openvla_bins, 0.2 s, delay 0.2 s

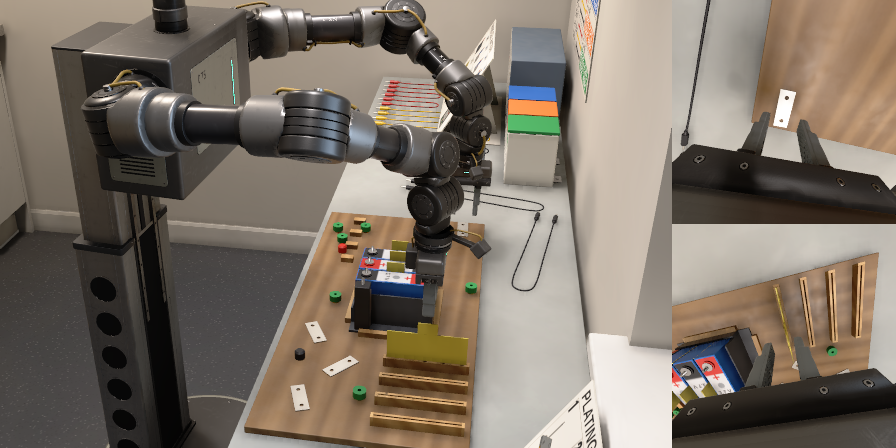R 166 142 1520, 0 88 48, -18 47 -86, 28. L 304 -36 2028, 0 88 47, -99 -7 14, 39. Base. Camera 1009, -1 -88 -48

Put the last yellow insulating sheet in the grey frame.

128 135 131 128 127 128 66 128 128 128 128 128 128 90 128 128 128
